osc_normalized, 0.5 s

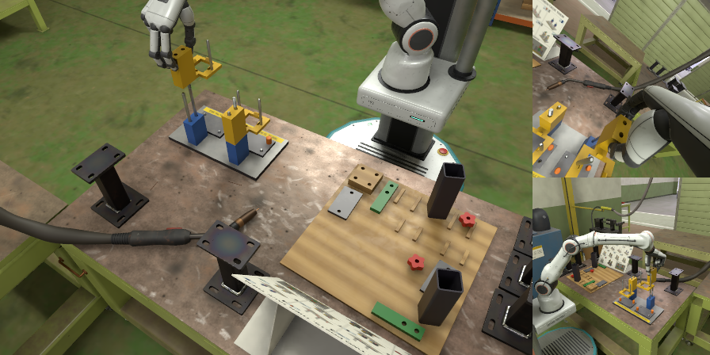R 587 -479 330, -2 -2 -100, 100 1 -2, 54, tips 21 30 176, 33 105 178, 9 105 178, -14 60 79, -31 60 72. Base. Camera 1274 324 981, -52 -40 -76, -57 82 -5

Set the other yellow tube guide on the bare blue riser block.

[0.035, -0.038, 0.001, 0.000, 0.000, 0.000, 0.43, 0.000, 0.000, 0.000, 0.000, 0.000, 0.000, 0.000, 0.000, 0.000, 0.000, 0.000, 0.000, 0.000, 0.000, 0.000, 0.000, 0.000, 0.000]
